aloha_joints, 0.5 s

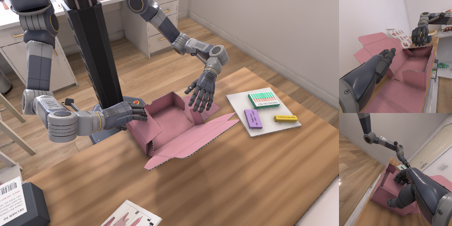R joints 30 57 -40 65 97 -93 -68, 537 -95 86, -1 43 -90, -3 90 43, 60, tips 15 9 125, 21 84 125, 4 84 125, -13 85 122, -27 87 109. L joints 47 47 -50 75 96 -69 -40, 567 147 59, 4 -61 -79, -65 59 -48, 30, tips 55 -104 74, 27 -143 97, 5 -153 102, -18 -145 97, -40 -123 85. Torso joints 459. Base. Camera 948 -236 639, -51 38 -77, 57 82 2
[0.822, 0.819, -0.871, 1.311, 1.676, -1.208, -0.690, 0.31, 0.055, -0.104, 0.074, 0.027, -0.143, 0.097, 0.005, -0.153, 0.102, -0.018, -0.145, 0.097, -0.040, -0.123, 0.085, 0.518, 0.998, -0.706, 1.141, 1.696, -1.621, -1.190, 0.62, 0.015, 0.009, 0.125, 0.021, 0.084, 0.125, 0.004, 0.084, 0.125, -0.013, 0.085, 0.122, -0.027, 0.087, 0.109, 0.459, 0.000, 0.000, 0.000]

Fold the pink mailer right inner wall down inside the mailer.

[0.810, 0.745, -0.862, 1.265, 1.697, -1.210, -0.779, 0.31, 0.056, -0.104, 0.074, 0.027, -0.143, 0.096, 0.005, -0.153, 0.102, -0.018, -0.145, 0.097, -0.040, -0.123, 0.085, 0.519, 0.998, -0.708, 1.140, 1.693, -1.622, -1.189, 0.61, 0.015, 0.010, 0.124, 0.021, 0.084, 0.125, 0.004, 0.082, 0.125, -0.013, 0.085, 0.122, -0.027, 0.086, 0.110, 0.459, 0.000, 0.000, 0.000]
